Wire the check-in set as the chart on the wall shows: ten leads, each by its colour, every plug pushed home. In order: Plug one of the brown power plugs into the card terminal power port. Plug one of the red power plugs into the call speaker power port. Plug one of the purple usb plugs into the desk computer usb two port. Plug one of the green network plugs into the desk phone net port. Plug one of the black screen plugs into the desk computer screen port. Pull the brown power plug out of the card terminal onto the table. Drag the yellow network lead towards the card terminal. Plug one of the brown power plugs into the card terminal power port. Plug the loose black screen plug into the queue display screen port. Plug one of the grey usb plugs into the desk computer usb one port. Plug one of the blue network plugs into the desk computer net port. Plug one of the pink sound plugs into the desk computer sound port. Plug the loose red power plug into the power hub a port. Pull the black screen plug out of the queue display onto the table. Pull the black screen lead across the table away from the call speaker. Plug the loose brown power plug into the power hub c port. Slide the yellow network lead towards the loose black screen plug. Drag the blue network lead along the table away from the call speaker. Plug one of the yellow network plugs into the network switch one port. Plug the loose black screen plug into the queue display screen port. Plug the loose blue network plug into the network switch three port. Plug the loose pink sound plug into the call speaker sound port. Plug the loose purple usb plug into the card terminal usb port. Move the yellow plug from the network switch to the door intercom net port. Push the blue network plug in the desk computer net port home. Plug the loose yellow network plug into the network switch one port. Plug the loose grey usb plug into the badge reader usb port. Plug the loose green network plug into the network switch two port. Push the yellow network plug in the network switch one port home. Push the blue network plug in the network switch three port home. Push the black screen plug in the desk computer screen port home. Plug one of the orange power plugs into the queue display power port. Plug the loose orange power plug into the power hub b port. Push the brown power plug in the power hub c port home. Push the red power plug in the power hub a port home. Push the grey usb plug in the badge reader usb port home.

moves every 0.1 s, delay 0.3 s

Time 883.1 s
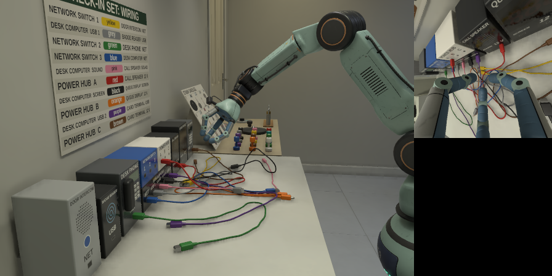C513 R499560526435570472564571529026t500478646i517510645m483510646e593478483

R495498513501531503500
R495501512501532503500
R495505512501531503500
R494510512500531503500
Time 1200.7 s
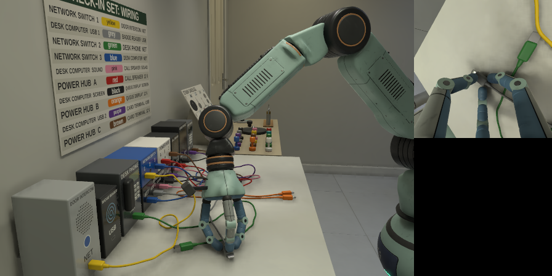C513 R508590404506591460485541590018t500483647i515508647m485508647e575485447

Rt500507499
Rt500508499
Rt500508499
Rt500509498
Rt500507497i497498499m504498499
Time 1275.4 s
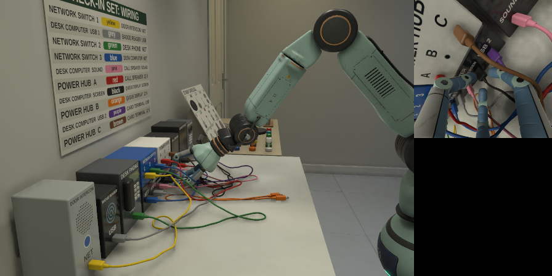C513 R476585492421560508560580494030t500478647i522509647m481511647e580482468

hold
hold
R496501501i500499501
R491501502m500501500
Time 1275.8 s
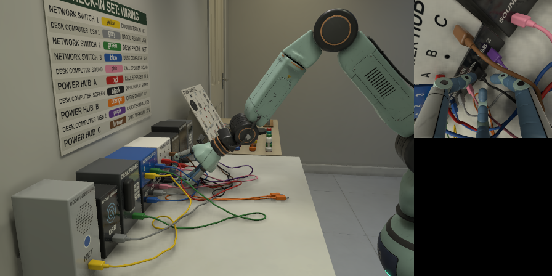C513 R476585492421560508560580494029t500478647i518515646m480511647e580482468

R489501502i501498501
R490500502i501498500
R493501502i501498500
R495501501i501498500
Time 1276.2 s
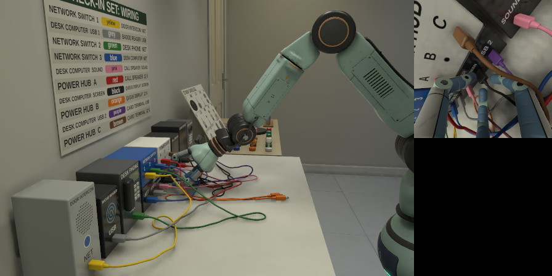C513 R473585492421560508560580494029t500478647i518514647m481512647e578483469

Rt500498501m500499500
Rt500496502
Ri501499500
Rt500501502i496496500m504498500
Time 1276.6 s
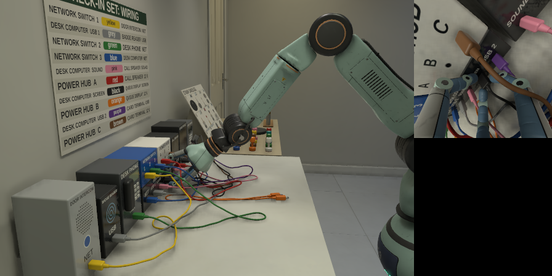C513 R471585493421560508560580494027t500481645i519511647m480511647e577484469

Rt500502501i496497500
Rt500503501i495498500m504498500
Rt500504501i499500500m500500499
Rm500500499
Rt500505500
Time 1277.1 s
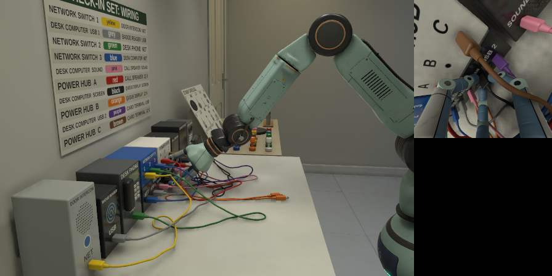C513 R471585493421560508560580494021t500484646i517509647m483510647e577485469

Rt500506500i499500499
Rt500506500
Rt500506499
Rt500505497i491495496m507496497
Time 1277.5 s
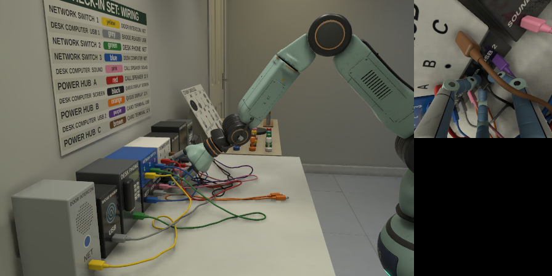C513 R471585493421560508560580494018t500489647i517509647m482510646e577485469

Rt500509494i484491492m514492493
Rt500513491i479488488m519490489
Ri480490489m519491490
Rt500510494
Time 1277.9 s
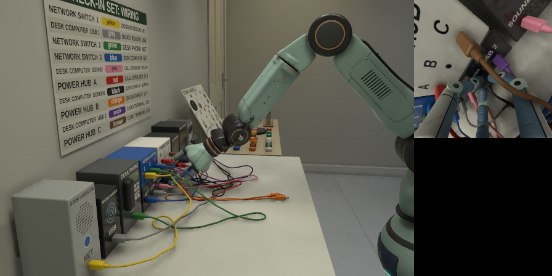C513 R470585493420560508560580494013t500493646i516508646m483509646e577485469

Ri480491489
Rt500509495m519493490
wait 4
Ri479492488
R501500500
R502500499t500508495m520494489
R503500499
hold
hold
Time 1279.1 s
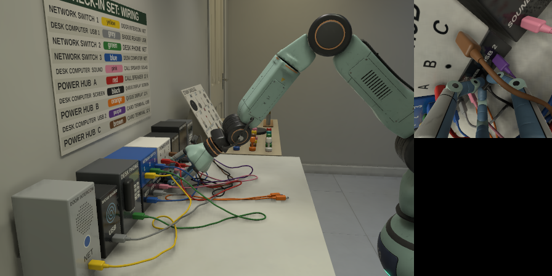C513 R471585493420560508560580494011t500495644i515507646m484508645e577484469

hold
hold
Rt500508496i478493488m521495489
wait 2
R501500500
R499501500
R497501500
R497500500t500506497i478494488m522495489
R499500500m521495489
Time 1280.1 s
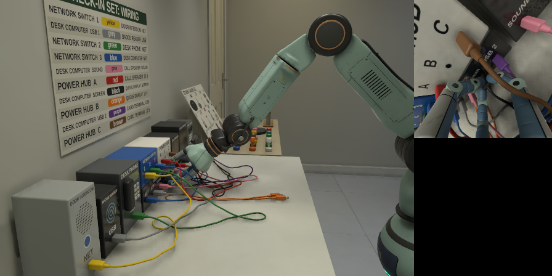C513 R471585493420560508560580494011t500495644i515507646m484508645e577485469

R500501500t500504498i484494492m515495493
R501501500t500501500i494498498m506498498
Rt500499500i501500500m499500500
Rt500497500i502502500m498502500
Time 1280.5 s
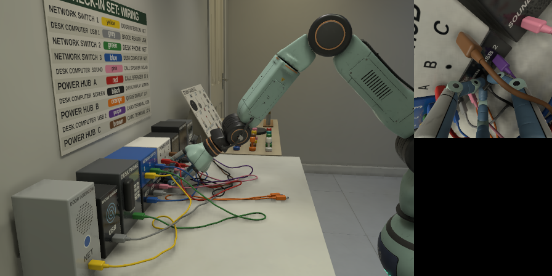C513 R470585493421560508560580494011t500496644i515508646m484509646e577485469

Rt500495499i504503499m496503499
Rt500485501i505504500m494504500
Rt500484502i504503500
Rt500490502i500501501m499501501
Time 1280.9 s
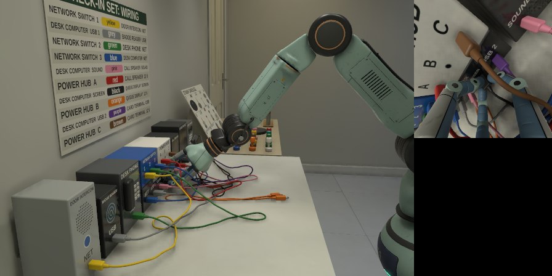C513 R471585493420560508560580494016t500493644i518509647m482510646e577485469

Rm504498501
R500499500t500496502i498500500
Rt500495503
R503499499
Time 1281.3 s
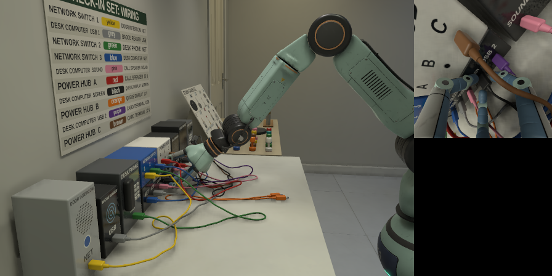C513 R471586493421560508560580494029t500481645i520511647m478512647e577485469

R507499498t500494503
R512498496
R515495496t500500499
R517489496t500502499
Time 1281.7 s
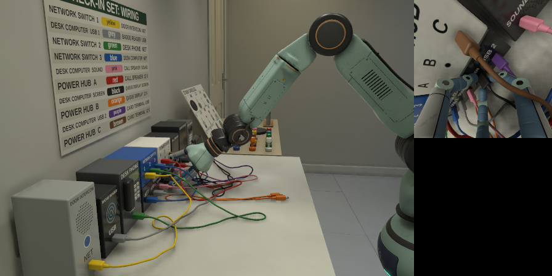C513 R472585492420560508560580494028t500478647i519511647m481511647e578484469

R517483497t500503499
R517475498
R517468498
R518464498
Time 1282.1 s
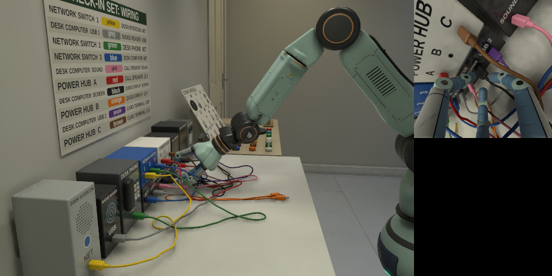C513 R479580491420560508560580494028t500478647i519511647m481510647e585478467

R518462498i499499500m501500500
R520468497
R523475495502497500500
R523481495507490501500
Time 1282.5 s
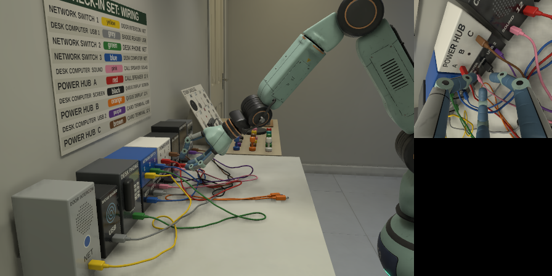C513 R486567490420560508560580494027t500479647i519511647m482510647e599470463

R521487495513483501500
R520491495516478501500
R520492495517475501500
R519493495516475501500
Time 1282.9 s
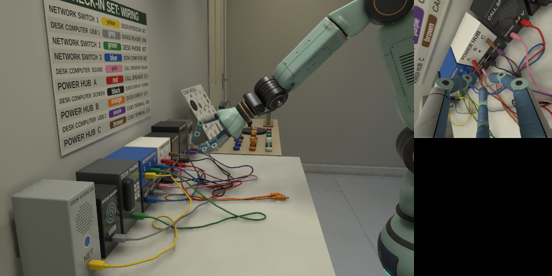C513 R497556488419558503558580512026t500479647i518510647m482510647e611465459

R519495496516475500500
R518496496516474500500
R516497496515474500500
R515498497515474499500
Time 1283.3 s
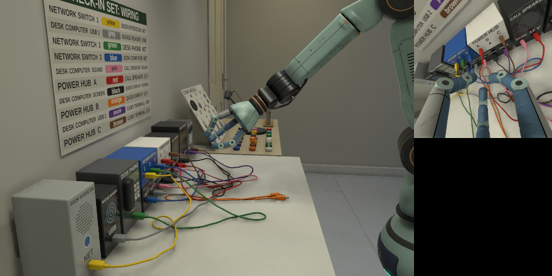C513 R505553485419558490548574547026t500479647i518510647m482510647e616464457

R515499497515473498500
R514500497514472497500
R513500497512473497500
R512501497512472497500
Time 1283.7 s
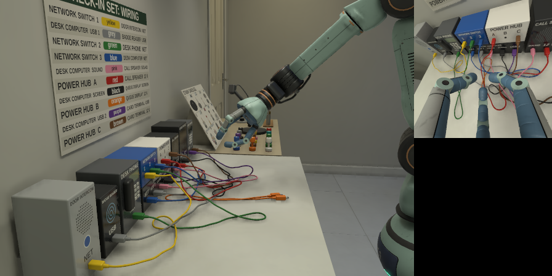C513 R514552483429565472519556581026t500479647i518510647m482510647e616464457

R511502497511472496500
R511502497511472495500
R510503497510472495500
R510503497509471494500
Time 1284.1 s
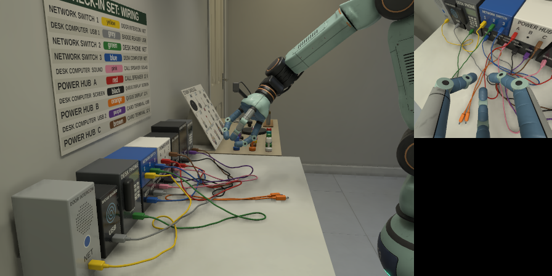C513 R520553481447575459485540591026t500479647i518510647m482510647e613465460

R509504498509472494500
R508504497508472493500
R508505497507472492500
R508506497507472491500
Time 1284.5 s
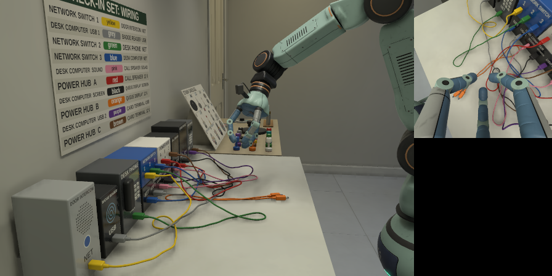C513 R525555480473585454450529582026t500479647i518510647m482510647e607467463

R508507497507471491500
R508507497506472490500
R507508497505473489500
R507509497505473487500
